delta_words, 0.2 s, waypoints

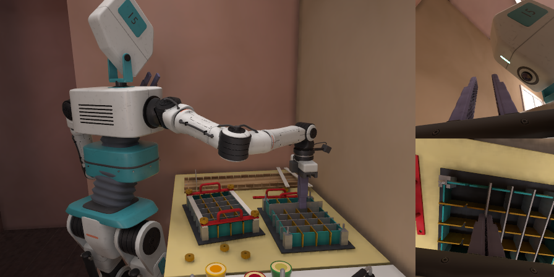R 317 466 1030, 0 100 0, 8 0 -100, 1. L -230 17 1352, 50 -74 -44, -76 -14 -63, 30. Base. Camera 1347, -1 21 98, 100 3 0

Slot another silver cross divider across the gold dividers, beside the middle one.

R down 10 ccw 1 close 1 L down 1 tipaway 0 B500500500
